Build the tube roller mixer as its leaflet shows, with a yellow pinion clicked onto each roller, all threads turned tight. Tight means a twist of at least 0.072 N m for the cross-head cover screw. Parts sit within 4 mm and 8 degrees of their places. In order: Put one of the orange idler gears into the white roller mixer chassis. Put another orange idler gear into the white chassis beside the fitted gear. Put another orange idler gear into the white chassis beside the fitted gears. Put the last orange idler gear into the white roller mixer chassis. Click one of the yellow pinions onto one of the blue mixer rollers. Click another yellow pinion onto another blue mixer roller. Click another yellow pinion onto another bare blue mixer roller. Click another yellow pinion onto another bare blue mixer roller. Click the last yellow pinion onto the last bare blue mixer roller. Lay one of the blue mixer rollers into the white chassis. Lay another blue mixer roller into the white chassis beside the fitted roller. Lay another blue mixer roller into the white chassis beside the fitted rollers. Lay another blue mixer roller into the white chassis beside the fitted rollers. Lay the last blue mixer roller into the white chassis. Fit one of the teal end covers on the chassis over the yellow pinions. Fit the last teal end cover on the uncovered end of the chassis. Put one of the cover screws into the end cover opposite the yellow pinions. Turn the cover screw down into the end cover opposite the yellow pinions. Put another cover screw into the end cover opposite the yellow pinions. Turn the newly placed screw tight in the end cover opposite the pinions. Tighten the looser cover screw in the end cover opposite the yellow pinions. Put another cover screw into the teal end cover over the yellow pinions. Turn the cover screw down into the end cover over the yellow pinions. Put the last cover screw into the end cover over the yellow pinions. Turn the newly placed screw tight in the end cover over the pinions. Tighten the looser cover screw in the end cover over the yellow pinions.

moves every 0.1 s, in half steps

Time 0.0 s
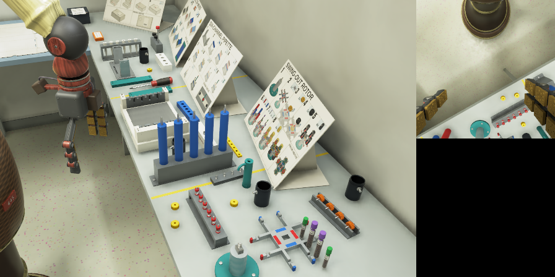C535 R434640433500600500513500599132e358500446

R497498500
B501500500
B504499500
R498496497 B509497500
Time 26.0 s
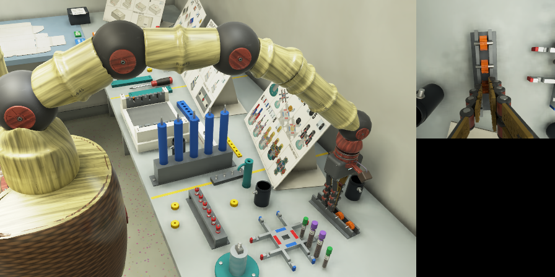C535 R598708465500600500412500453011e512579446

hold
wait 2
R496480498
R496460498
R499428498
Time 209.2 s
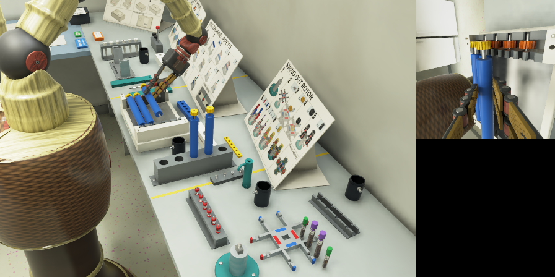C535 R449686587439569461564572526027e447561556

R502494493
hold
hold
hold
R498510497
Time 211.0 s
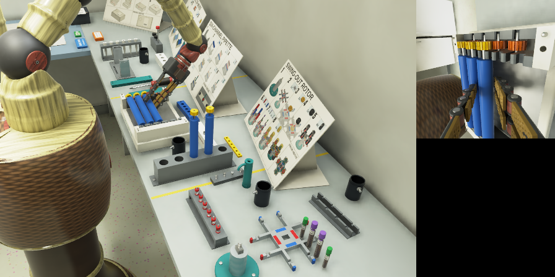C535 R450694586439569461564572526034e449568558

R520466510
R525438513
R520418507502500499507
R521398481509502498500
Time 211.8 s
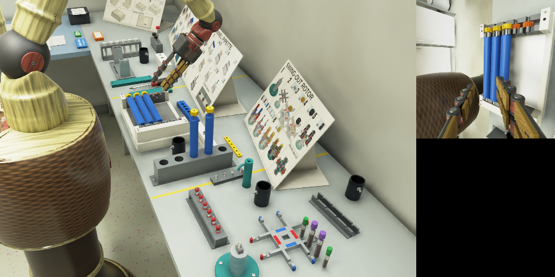C535 R462666572437575482567565535041e450541538

R552452387538514501500
R552454387538514501500
R551452385537514499500
R552452384539516498500
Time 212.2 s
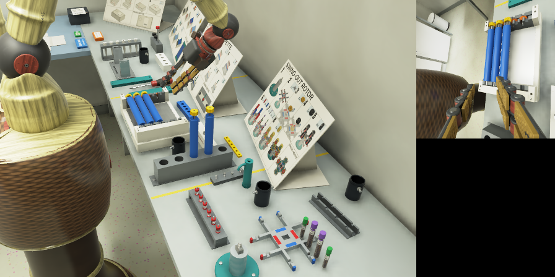C535 R473657550437577510572553544041e452528513

R552452384539516498500
R552452384538514501500
R554452386538514501500
R552454384538514501500
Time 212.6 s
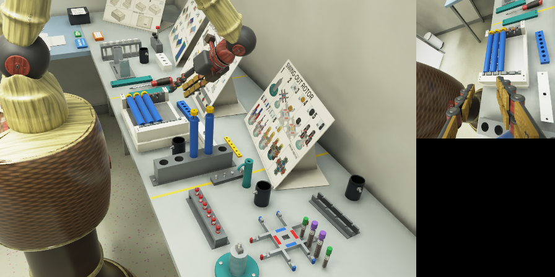C535 R482649529440572534577542549041e453523491

R552454384537514499500
R551454385540514500500
R550462388543516500500
R548500398548518501500
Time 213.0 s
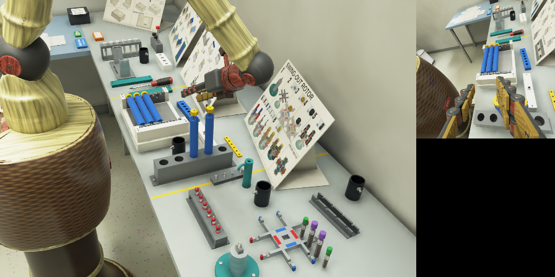C535 R493641506445559560583526550041e457525471

R541544416553520500500
R524590449551520501500
R510614480546518500500
R498618501538514501500
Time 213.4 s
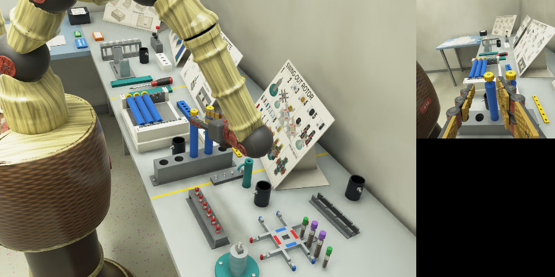C535 R499655493455534583589510544041e470546453

R494608509533512500500
R496588508524510499500
R495568506519510498500
R496544505512506499500
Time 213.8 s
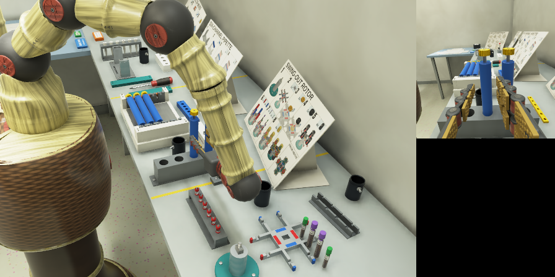C535 R499673494462517591592501539041e478568447

R495528504507504500500
R497512502503502500500
hold
hold
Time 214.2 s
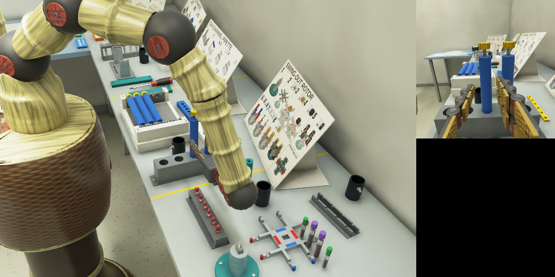C535 R499677494463514592593500537041e480574446

hold
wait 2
R496498505
hold
hold
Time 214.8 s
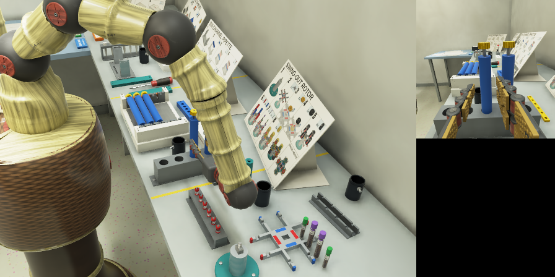C535 R499677495463514592593500537041e480574446

hold
R491498517
R484500532
R477502548
R476504551
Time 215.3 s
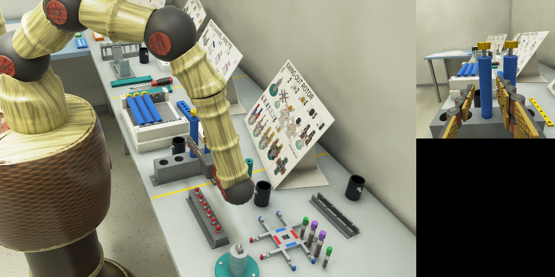C535 R497678500463514592593500537041e480573449

R482502542
R488500527
R494498512
hold
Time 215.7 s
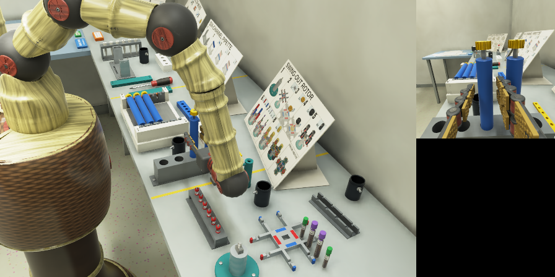C535 R494679506463514592593500537041e480572453

hold
R496498501500500500478
hold
hold
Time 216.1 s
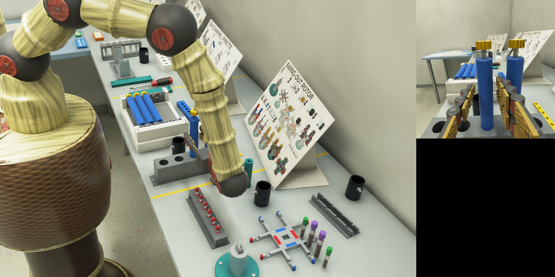C535 R494679506463514592593500537040e480572453

R498496501
Re492506503
hold
hold
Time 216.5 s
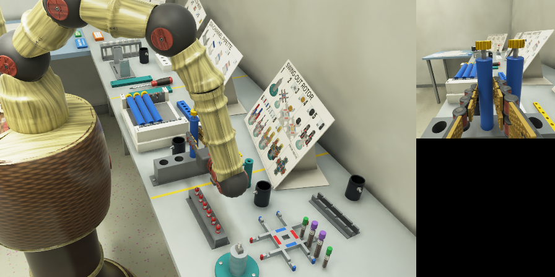C535 R494679506463514592593500537027e480573453

hold
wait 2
R497496500500500500490
hold
hold
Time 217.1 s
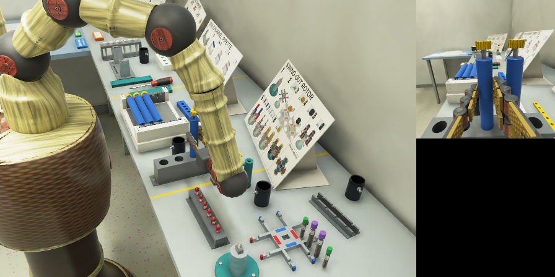C535 R494679506463514592593500537026e480572453

hold
hold
hold
R497480502
R497458502
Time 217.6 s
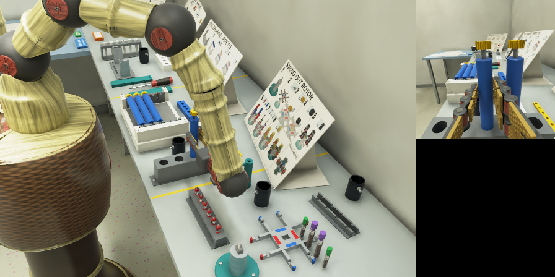C535 R494678506463514592593500537026e479572453

R498428501
R497410500
R497410500
R497424500
